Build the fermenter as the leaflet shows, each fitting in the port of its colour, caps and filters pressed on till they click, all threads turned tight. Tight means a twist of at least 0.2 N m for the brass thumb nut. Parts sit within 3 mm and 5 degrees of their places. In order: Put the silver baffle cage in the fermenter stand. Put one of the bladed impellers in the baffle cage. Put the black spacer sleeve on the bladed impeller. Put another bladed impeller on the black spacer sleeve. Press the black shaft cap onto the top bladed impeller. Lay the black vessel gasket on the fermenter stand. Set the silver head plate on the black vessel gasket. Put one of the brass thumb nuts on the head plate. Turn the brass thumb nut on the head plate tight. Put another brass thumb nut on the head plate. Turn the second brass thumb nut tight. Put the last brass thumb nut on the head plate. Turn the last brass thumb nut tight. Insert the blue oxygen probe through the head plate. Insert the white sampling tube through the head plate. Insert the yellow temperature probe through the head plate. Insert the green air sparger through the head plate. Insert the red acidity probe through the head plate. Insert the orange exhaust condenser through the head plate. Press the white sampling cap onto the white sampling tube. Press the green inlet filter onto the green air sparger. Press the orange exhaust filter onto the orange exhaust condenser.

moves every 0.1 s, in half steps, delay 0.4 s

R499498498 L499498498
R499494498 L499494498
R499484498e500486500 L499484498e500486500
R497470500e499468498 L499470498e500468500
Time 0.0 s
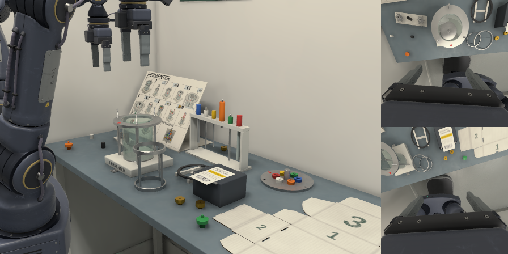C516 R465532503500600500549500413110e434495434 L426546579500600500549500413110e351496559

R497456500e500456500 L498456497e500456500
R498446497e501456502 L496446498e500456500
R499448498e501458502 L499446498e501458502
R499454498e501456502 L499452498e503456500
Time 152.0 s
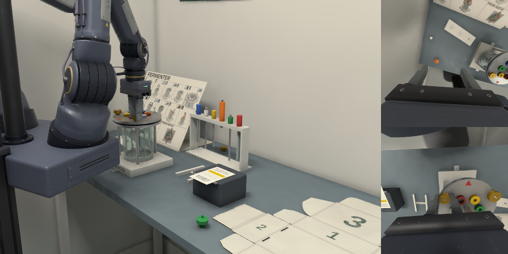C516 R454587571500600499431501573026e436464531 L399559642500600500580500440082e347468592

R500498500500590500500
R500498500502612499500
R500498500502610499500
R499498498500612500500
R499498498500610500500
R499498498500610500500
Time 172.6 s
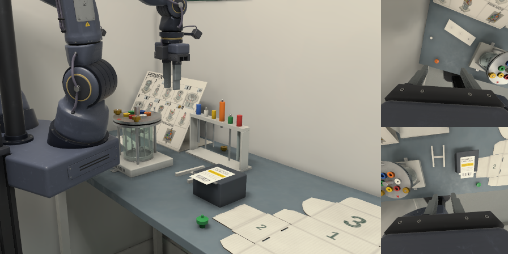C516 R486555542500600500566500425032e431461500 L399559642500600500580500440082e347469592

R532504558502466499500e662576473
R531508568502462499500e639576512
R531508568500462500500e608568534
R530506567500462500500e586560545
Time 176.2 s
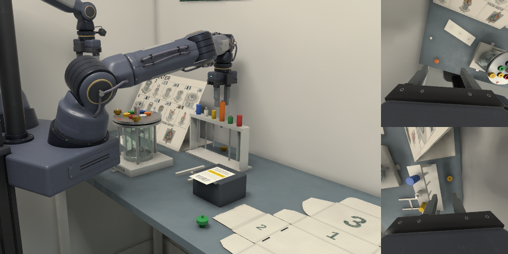C516 R530590624499600500580501560035e505528550 L399559642500600500580500440082e347468592

R503554505
R500532500
R499518498
hold
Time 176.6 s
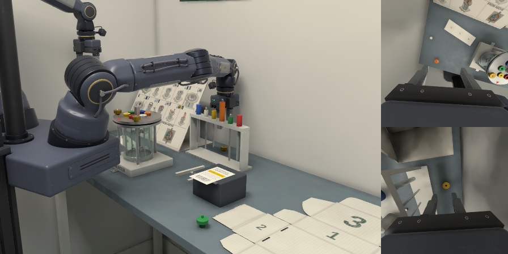C516 R533612628499600500580501560035e502542557 L399559642500600500580500440082e347468592

hold
hold
hold
hold
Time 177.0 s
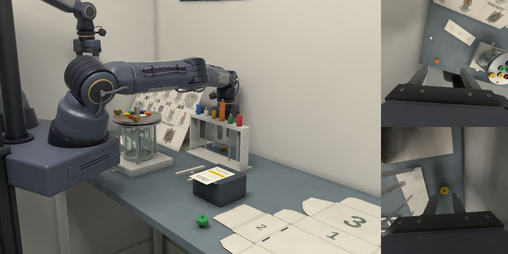C516 R534621629500600500580500560035e500547559 L399559642500600500580500440082e347468592

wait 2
R496520498
R496540498e491536509
R497548500
R499542498
R497528500
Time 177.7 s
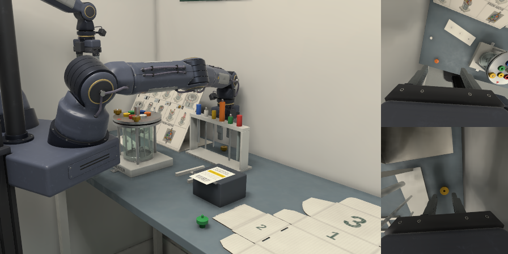C516 R534621629500600500580500560035e500547559 L399559642500600500580500440082e347468592

R498516497
R499506498
hold
hold
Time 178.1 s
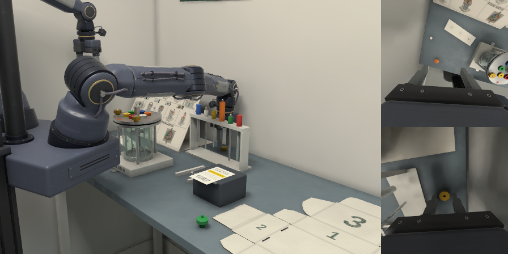C516 R533630629500600500580500560035e498554561 L399559642500600500580500440082e347468592

R498498497502500499464
hold
hold
hold
